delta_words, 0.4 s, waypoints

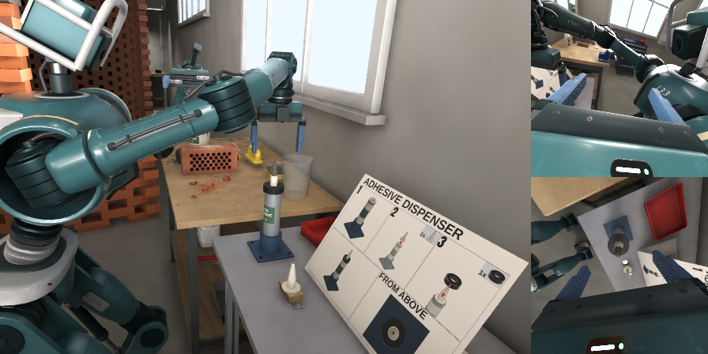R 41 230 885, 0 100 1, 98 0 22, 110. L -208 88 976, 16 11 -98, -99 -2 -16, 110. Base. Camera 543, 2 33 94, 100 -5 0

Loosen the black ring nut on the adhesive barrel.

R left 2 down 78 cw 11 close 37 L right 0 B500500500
